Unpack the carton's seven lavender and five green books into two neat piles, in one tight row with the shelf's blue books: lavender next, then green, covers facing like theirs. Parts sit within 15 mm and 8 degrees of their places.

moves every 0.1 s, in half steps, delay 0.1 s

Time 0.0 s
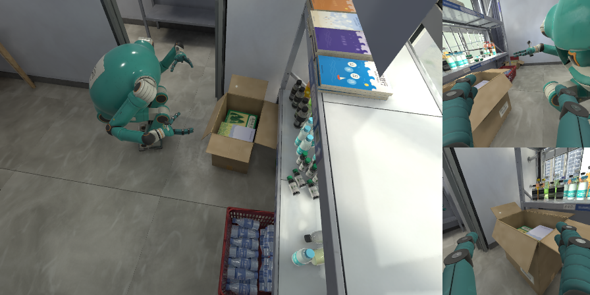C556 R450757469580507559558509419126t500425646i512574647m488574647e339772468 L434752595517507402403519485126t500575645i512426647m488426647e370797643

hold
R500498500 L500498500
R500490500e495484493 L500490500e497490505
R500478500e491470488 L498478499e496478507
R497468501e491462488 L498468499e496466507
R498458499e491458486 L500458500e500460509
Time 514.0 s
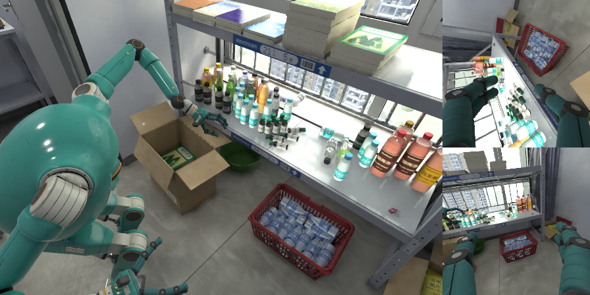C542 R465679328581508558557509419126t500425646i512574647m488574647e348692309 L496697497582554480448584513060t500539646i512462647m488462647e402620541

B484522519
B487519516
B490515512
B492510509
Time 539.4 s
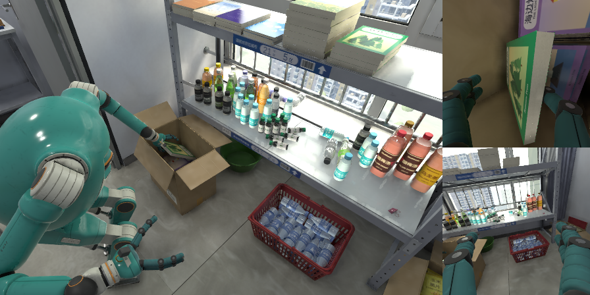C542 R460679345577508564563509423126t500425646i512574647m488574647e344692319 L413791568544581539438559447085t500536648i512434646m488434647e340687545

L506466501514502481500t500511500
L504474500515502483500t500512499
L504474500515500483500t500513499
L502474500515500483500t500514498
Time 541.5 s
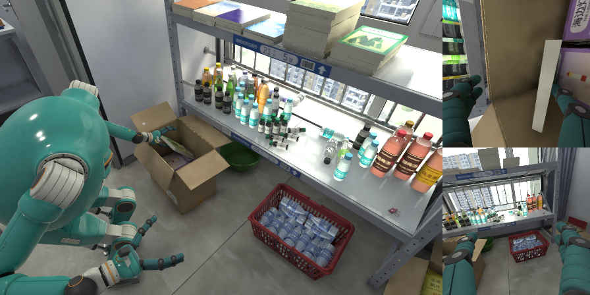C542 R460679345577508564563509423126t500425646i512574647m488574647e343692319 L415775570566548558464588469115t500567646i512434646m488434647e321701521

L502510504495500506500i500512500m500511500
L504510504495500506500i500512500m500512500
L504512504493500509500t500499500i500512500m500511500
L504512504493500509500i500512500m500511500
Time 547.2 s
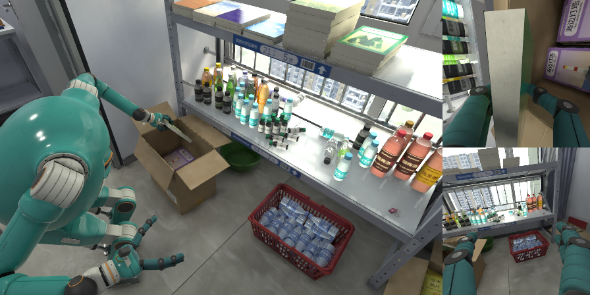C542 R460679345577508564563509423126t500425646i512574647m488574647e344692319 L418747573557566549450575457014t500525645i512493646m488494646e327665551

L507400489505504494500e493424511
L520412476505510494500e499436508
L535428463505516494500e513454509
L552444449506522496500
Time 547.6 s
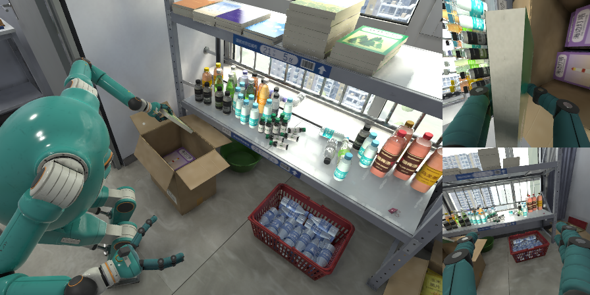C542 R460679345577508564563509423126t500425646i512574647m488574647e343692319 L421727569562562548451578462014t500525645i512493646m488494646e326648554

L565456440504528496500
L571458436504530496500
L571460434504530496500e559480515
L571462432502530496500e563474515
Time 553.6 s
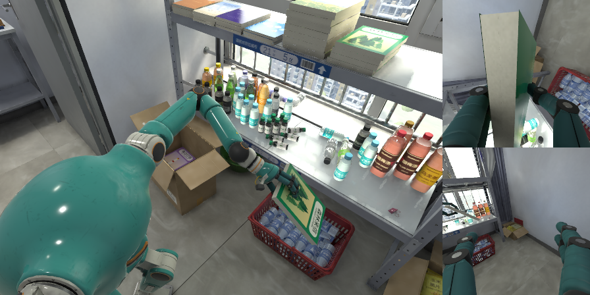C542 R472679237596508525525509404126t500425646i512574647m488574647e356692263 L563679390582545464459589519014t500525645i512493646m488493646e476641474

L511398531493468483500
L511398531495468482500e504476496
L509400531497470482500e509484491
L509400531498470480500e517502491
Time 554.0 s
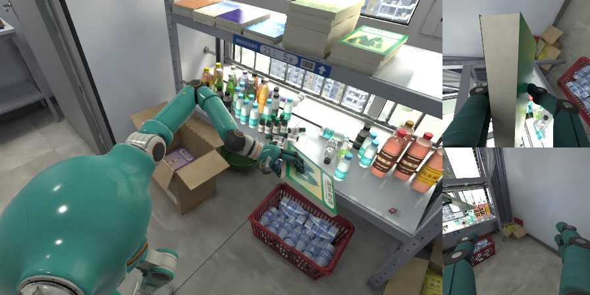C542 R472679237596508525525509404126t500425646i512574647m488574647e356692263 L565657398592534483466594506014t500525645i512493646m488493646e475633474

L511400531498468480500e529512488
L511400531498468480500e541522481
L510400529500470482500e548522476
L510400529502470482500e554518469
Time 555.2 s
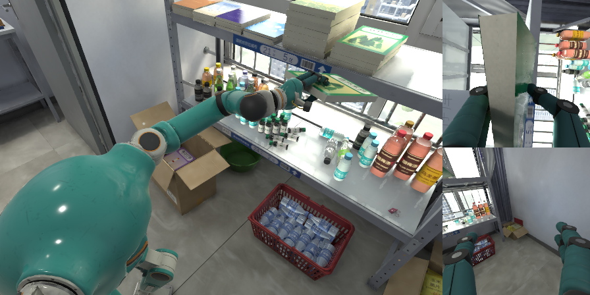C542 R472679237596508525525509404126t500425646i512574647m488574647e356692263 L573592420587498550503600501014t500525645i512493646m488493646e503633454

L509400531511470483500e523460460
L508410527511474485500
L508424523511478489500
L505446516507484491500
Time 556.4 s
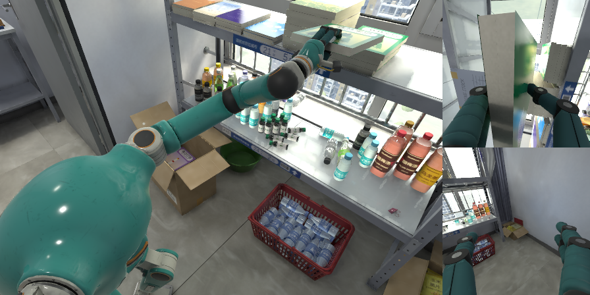C542 R472679237596508525525509404126t500425646i512574647m488574647e356692263 L577566429568481571513598513014t500525645i512493646m488494646e510621442

L552510548504500496500
L563512559506500496500t500473489i500522487e490508519
L563512559506500496500
L561510559506500496500
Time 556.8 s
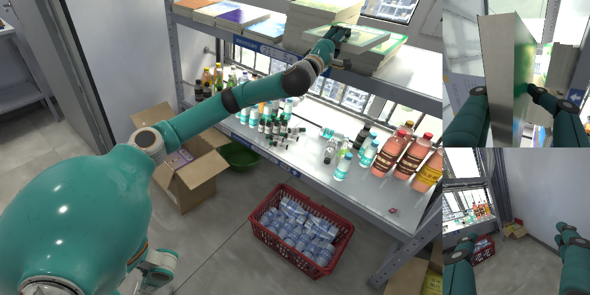C542 R472679237596508525525509404126t500425646i512574647m488574647e356692263 L588568440567479571514598515014t500525645i512493646m488494646e509623444

L563512559
L561514557504502496500
L557516553
L548516548
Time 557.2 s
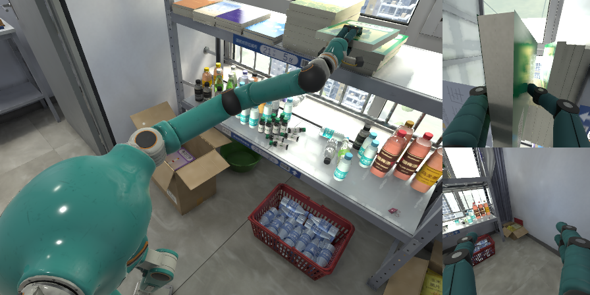C542 R472679237596508525525509404126t500425646i512574647m488574647e356692263 L602572453567477571516597517015t500525645i512493646m488494646e509626445

L544518544
L537520539502500500500
L533524533500500500500e504502496
L524524524498500502500e504498496
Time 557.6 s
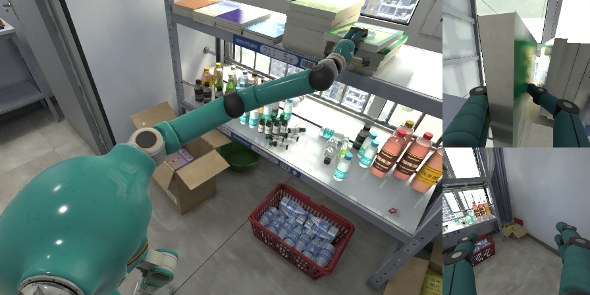C542 R472679237596508525525509404126t500425646i512574647m488574647e356692263 L612578462567477571516597516015t500525645i512493646m488494646e511627443

L515522517498500502500
L507522509496500502500
L504522504496500504500
L502512502
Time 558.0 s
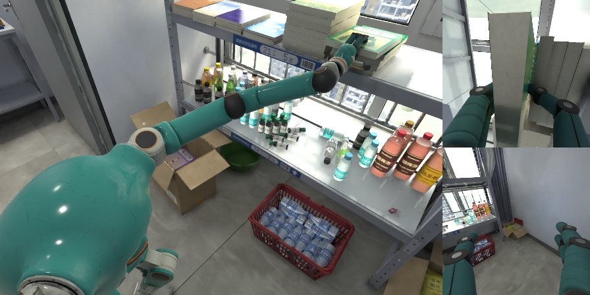C542 R472679237596508525525509404126t500425646i512574647m488574647e356692263 L615583466568482571513598513014t500525645i512494645m488494646e511628443

hold
L498498500
hold
L498500500498500500500t500478493i500515493m500516492
Lt500492498i500505498m500506498
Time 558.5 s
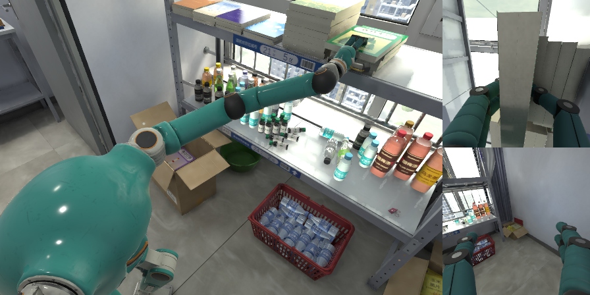C542 R472679237596508525525509404126t500425646i512574647m488574647e356692263 L615585466568482571512598513014t500526645i512494645m488495645e511628443

Lt500501500i500499500m500499500
Lt500502500i500498500m500498500
Lt500503500i500497500m500497500
Lt500503500i500496500m500496500
Lt500512500i500479501m500479501
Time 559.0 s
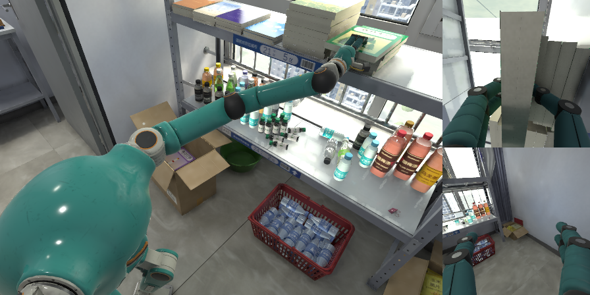C542 R472679237596508525525509404126t500425646i512574647m488574647e356692263 L615585466568483572512599512021t500529646i512492645m488492646e511628443

Lt500518500i500472501m500476501
Li500476501m500476501
Lt500512499i500486500m500485500
Lt500502500
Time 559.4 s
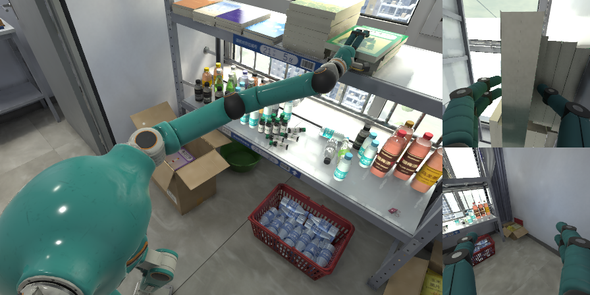C542 R472679237596508525525509404126t500425646i512574647m488574647e356692263 L615585466568483572512599512061t500545646i512466647m488468647e511628443

hold
hold
Lt500498500i500499500
hold
Lt500498500
Lt500498500
hold
L500500500t500498500
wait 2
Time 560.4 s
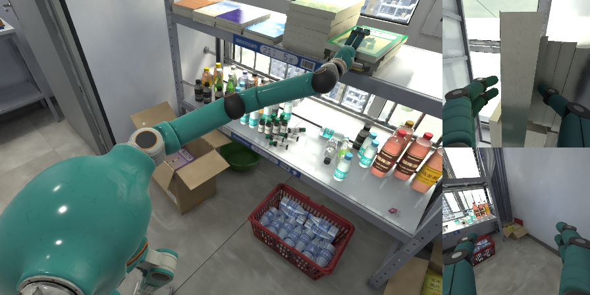C542 R472679237596508525525509404126t500425646i512574647m488574647e356692263 L615585466568483572512599512065t500544646i512462647m488462647e511628443

Lt500498500
Lt500496500
Lt500495500
hold
L500500498t500498500
L496502496
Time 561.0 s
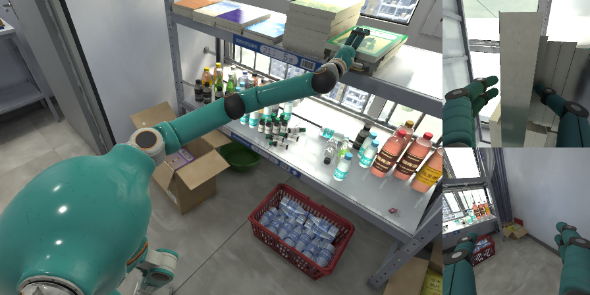C542 R472679237596508525525509404126t500425646i512574647m488574647e356692263 L615585466568483572512599512060t500539646i512462647m488462647e511628443

L489506489500500502500
L482508479498500502500
L469510466493500507500
L458506455489500511500
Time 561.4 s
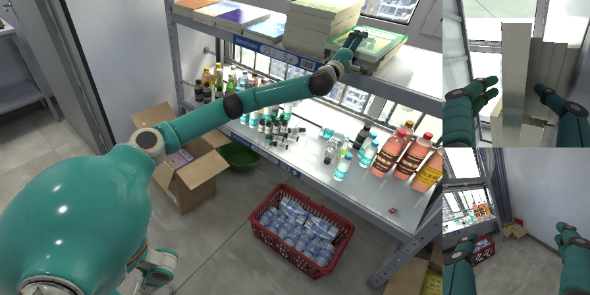C542 R472679237596508525525509404126t500425646i512574647m488574647e356692263 L612586462568485572510599511060t500539646i512462647m488462647e510629444

L452498450485500513500
L449492448483500515500e502482496
L452488450485500513500e503478490
L458486457484500505500e509484485
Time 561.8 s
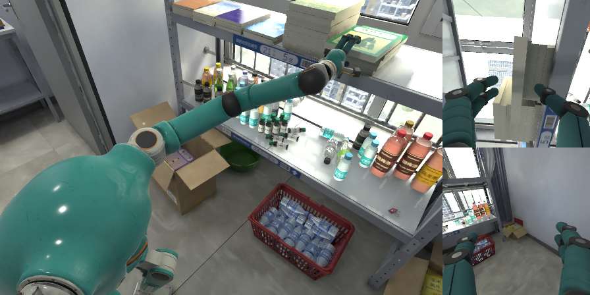C542 R472679237596508525525509404126t500425646i512574647m488574647e356692263 L601585451569500572500600500060t500539646i512462647m488462647e509628445

L478490474468498477500e513498483
L493496491447496448500e512512481
L502500498436496431500e516524481
L502500500432494425500
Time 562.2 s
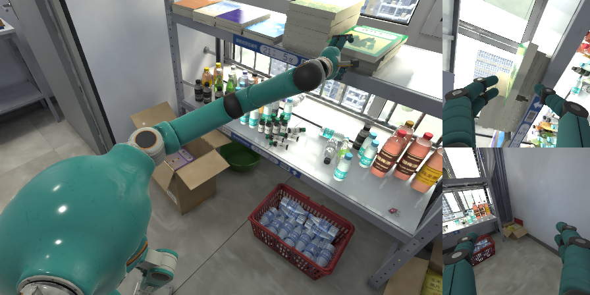C542 R472679237596508525525509404126t500425646i512574647m488574647e356692263 L596584447569505572524592470060t500539646i512462647m488462647e511627442

L500500500429494424500
L500498500432496425500e514526479
L500500498440496435500
L500500500451496446500
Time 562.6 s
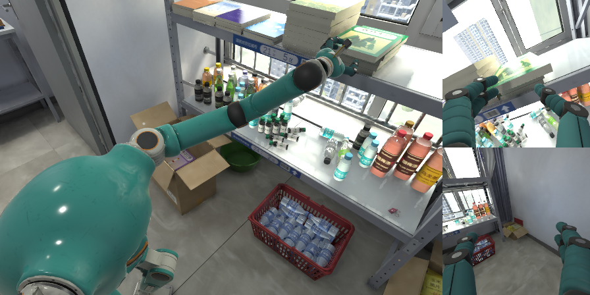C542 R472679237596508525525509404126t500425646i512574647m488574647e356692263 L597584447569505572564540435060t500539646i512462647m488462647e515634437

L509500509473498470500
L518498519491498491500
L526498528
L533500533
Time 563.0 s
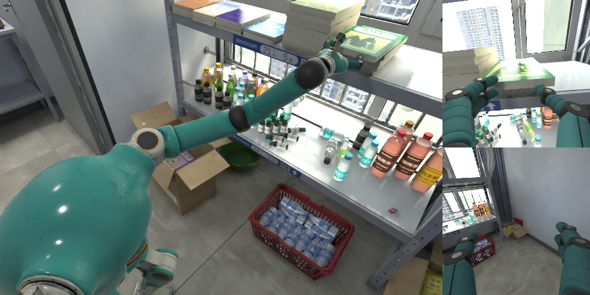C542 R472679237596508525525509404126t500425646i512574647m488574647e356692263 L599584450569505572571515431060t500539646i512462647m488462647e517636434

L535500539
L538500541e498486500
L540500541e498478500
L537500539e498482496
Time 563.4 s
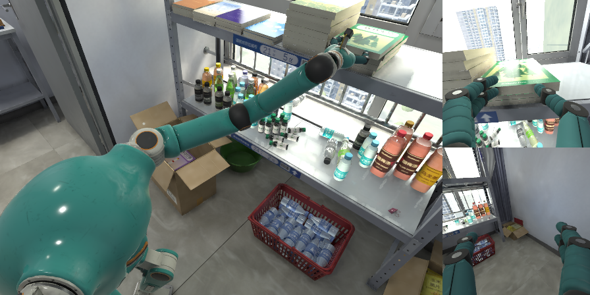C542 R472679237596508525525509404126t500425646i512574647m488574647e356692263 L609584459569505573571515431060t500539646i512462647m488462647e517632433

L531500536
L527500532
L524500526
L522500522
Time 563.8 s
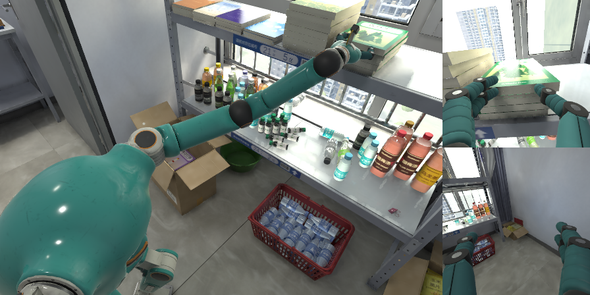C542 R472679237596508525525509404126t500425646i512574647m488574647e356692263 L614584465569505573571515431060t500539646i512462647m488462647e517629432

L513500513
L500500500
L474498472m500499499
L449496446
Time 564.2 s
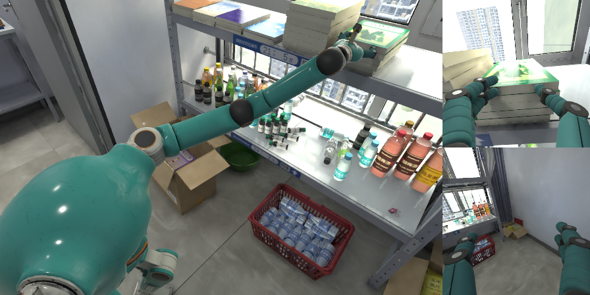C542 R472679237596508525525509404126t500425646i512574647m488574647e356692263 L615584466569505572571515431060t500539646i512462647m488462647e517627430

L436496435m500499500
L437498437500500504500m500500501
L452500454505500512500e495508510
L470500474512502519500m500501500e493498513
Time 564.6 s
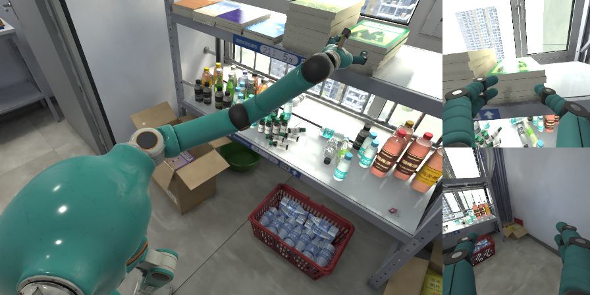C542 R472679237596508525525509404126t500425646i512574647m488574647e356692263 L602583453569506572570517431060t500539646i512462647m488461647e517634434

L485500489509500515500e497492506
L496500496504500506500
hold
hold
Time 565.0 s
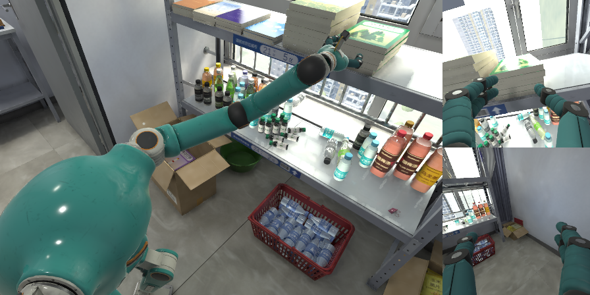C542 R472679237596508525525509404126t500425646i512574647m488574647e356692263 L600583451569507572568527432060t500539646i512462647m488462647e516633436

hold
hold
L489500491507500509500
L481500484516502521500
L476500482518502525500
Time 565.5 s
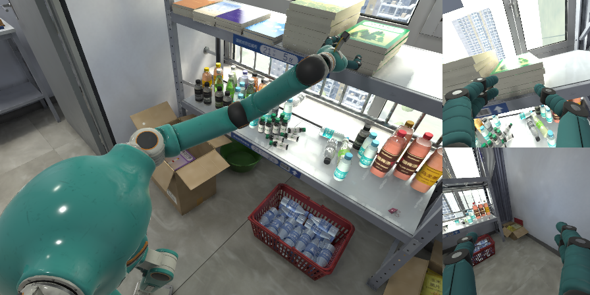C542 R472679237596508525525509404126t500425646i512574647m488574647e356692263 L598583450569508572566533433060t500539646i512462647m488462647e516633436

L476500482518502525500
L476502482518502525500
L474502482518502525500
L474502482518504525500
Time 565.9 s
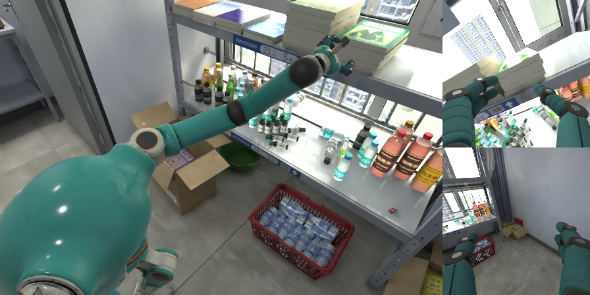C542 R472679237596508525525509404126t500425646i512574647m488574647e356692263 L593583446569510572557554438060t500539646i512462647m488462647e515632437

L477502484518504525500
L477502484516502525500
L476500482516502527500
L474500482518504527500e495484506
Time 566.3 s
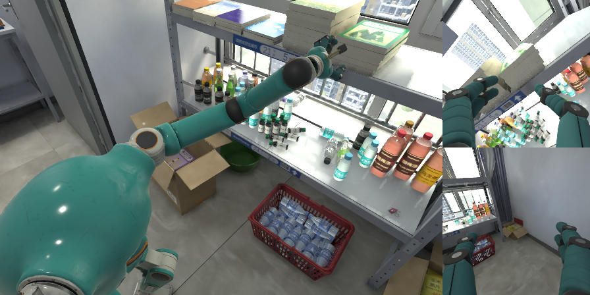C542 R472679237596508525525509404126t500425646i512574647m488574647e356692263 L587584441568513572541574447060t500539646i512462647m488462647e514629439

L475502484518506525500e491484513
L475502484518504525500
L476500482516504525500
L476500482516504525500
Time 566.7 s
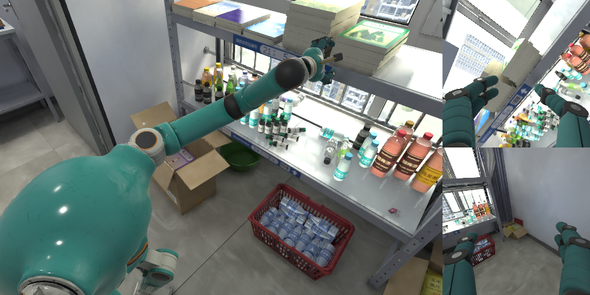C542 R472679237596508525525509404126t500425646i512574647m488574647e356692263 L582584438568516571527586456060t500539646i512462647m488462647e512627441

L476500482518504523500e491476507
L482494479515506517500e472448524
L485500491509504515500e455426536
L486506503505502514500e460442529
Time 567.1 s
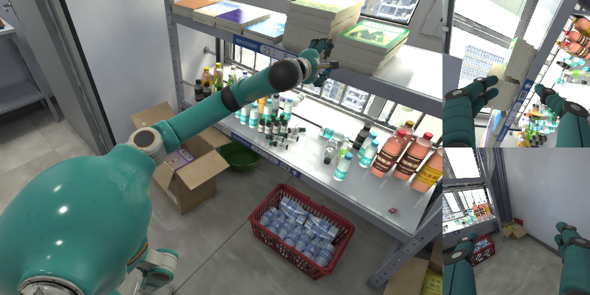C542 R472679237596508525525509404126t500425646i512574647m488574647e356692263 L577583433569517571512594467060t500539646i512462647m488462647e509621443

L488508499507502513500e477468514
L485504487511504517500e479464508
L479502486514506523500e469450509
L475500486516506525500e464444507
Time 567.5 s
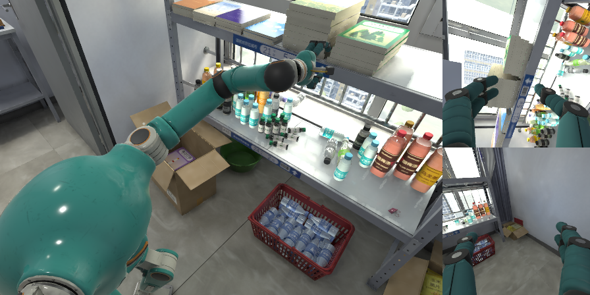C542 R472679237596508525525509404126t500425646i512574647m488574647e356692263 L574584432568519571499597474060t500539646i512462647m488462647e502610447

L477502486516506525500e470452503
L485502491509504515500e482472502
hold
L500500500500500502500
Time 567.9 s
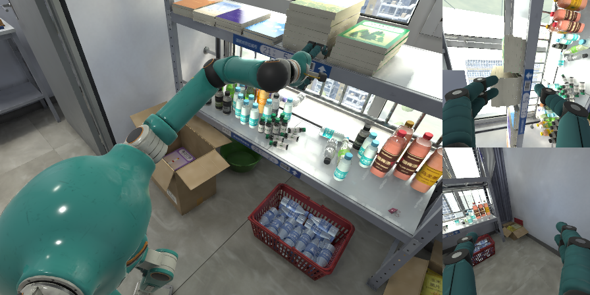C542 R472679237596508525525509404126t500425646i512574647m488574647e356692263 L569585429567522571485598484060t500539646i512462647m488462647e496601449

hold
hold
hold
hold
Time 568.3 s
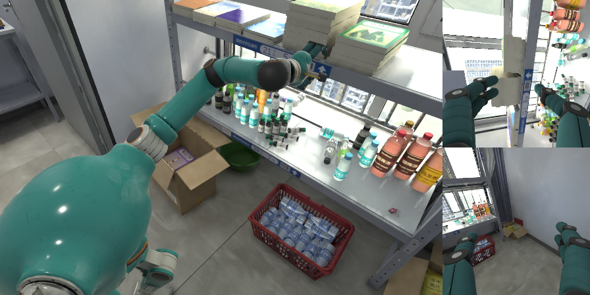C542 R472679237596508525525509404126t500425646i512574647m488574647e356692263 L569584429567522571485598484060t500539646i512462647m488462647e496601449

hold
hold
hold
hold
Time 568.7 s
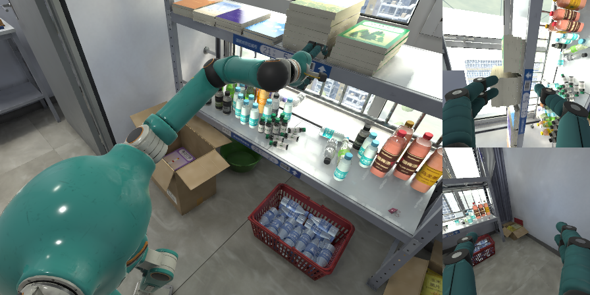C542 R472679237596508525525509404126t500425646i512574647m488574647e356692263 L569584429567522571485598484060t500539646i512462647m488462647e496601449

hold
hold
hold
hold
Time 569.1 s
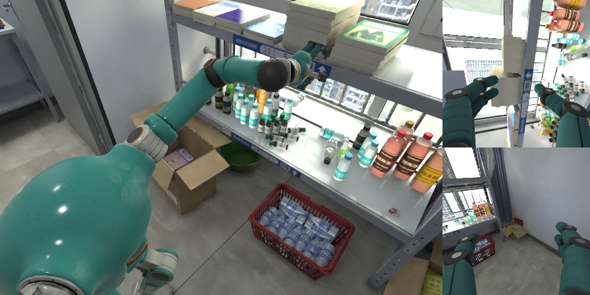C542 R472679237596508525525509404126t500425646i512574647m488574647e356692263 L569584429567522571485598484060t500539646i512462647m488462647e496601449

done
